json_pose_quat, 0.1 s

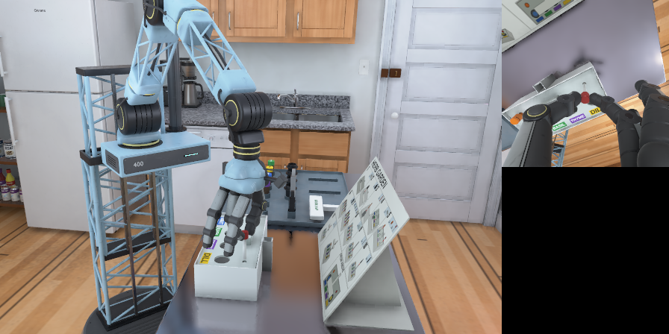R 804 -48 1082, 1 -3 -100, 31 -95 3, 12, tips 0 -19 175, 30 95 176, 0 16 178, -30 95 176. Camera 1557 -573 1538, -77 55 -31, 58 81 1
{"arm": {"position": [0.804, -0.048, 1.082], "rotation": [0.013, 0.988, 0.154, 0.002], "gripper": 0.012, "thumb": [0.000, -0.019, 0.175], "index": [0.030, 0.095, 0.176], "middle": [0.000, 0.016, 0.178], "ring": [-0.030, 0.095, 0.176]}}

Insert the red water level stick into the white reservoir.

{"arm": {"position": [0.804, -0.047, 1.079], "rotation": [0.014, 0.988, 0.154, 0.003], "gripper": 0.000, "thumb": [0.000, -0.006, 0.170], "index": [0.030, 0.096, 0.176], "middle": [0.000, -0.004, 0.170], "ring": [-0.030, 0.094, 0.176]}}
